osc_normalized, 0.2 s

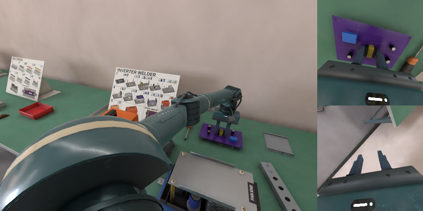R 306 -412 1070, 41 -1 -91, 89 22 40, 43. L 599 465 839, 0 0 -100, -65 76 0, 31. Base. Head 64 30. Camera 69 82 1315, 38 78 -49, 90 -43 0

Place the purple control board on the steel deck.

[0.000, 0.000, 0.000, 0.000, 0.000, 0.000, 0.21, 0.002, -0.001, 0.055, 0.000, 0.000, 0.000, 1.00, 0.000, 0.000, 0.000, 0.000, 0.000]
